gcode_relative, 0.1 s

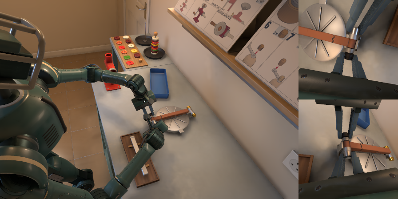R 546 103 53, 27 81 -53, 79 12 60, 19. L 534 178 57, 32 -13 -94, -94 -13 -31, 21. Base. Camera 311 -555 841, 21 72 -66, 97 -24 5

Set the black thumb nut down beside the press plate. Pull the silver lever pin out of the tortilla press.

T1 G91 G1 X0.0 Y0.0 Z0.0 A0.0 B0.0 C0.0 S0.4
T2 G91 G1 X0.1 Y1.4 Z0.0 A0.0 B0.0 C0.0 S0.0
